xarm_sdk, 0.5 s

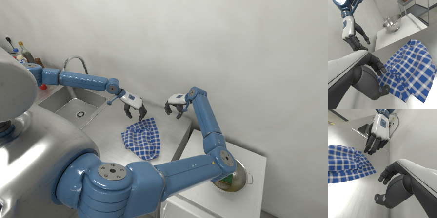R 797 -145 214, 0 3 -100, 20 98 3, 48, tips 21 32 177, 34 101 178, 9 101 178, -14 57 94, -30 55 85. L 677 93 179, -1 -2 -100, -34 94 -2, 46, tips 21 -33 176, 34 -100 178, 9 -100 178, -14 -57 94, -31 -55 85. Camera -10 -437 1149, 63 29 -72, 45 -89 3
right.set_servo_cartesian([797.3, -145.2, 214.0, 178.3, -0.2, 168.5])
right.set_gripper_position(298)
right.move_thumb(21.3, 32.2, 176.9)
right.move_index(33.7, 101.1, 178.1)
right.move_middle(8.7, 101.4, 177.8)
right.move_ring(-13.8, 57.2, 94.2)
right.move_little(-30.3, 55.4, 84.9)
left.set_servo_cartesian([676.9, 92.8, 179.5, -179.1, -1.0, -160.0])
left.set_gripper_position(286)
left.move_thumb(20.7, -32.8, 176.4)
left.move_index(34.0, -100.1, 178.1)
left.move_middle(8.8, -99.9, 178.0)
left.move_ring(-14.3, -57.0, 93.7)
left.move_little(-30.6, -55.2, 84.7)

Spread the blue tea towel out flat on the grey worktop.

right.set_servo_cartesian([816.7, -105.4, 191.1, 179.1, 0.5, 174.9])
right.move_thumb(21.2, 32.0, 176.9)
right.move_index(33.8, 100.8, 178.1)
right.move_middle(9.5, 101.7, 178.0)
right.move_ring(-14.4, 57.2, 94.1)
right.move_little(-30.0, 55.3, 85.1)
left.set_servo_cartesian([674.3, 68.0, 171.8, -179.4, -0.4, -160.0])
left.set_gripper_position(287)
left.move_thumb(20.8, -32.6, 176.4)
left.move_middle(8.7, -99.2, 177.9)
left.move_ring(-14.4, -56.9, 93.4)
left.move_little(-30.2, -55.1, 84.7)
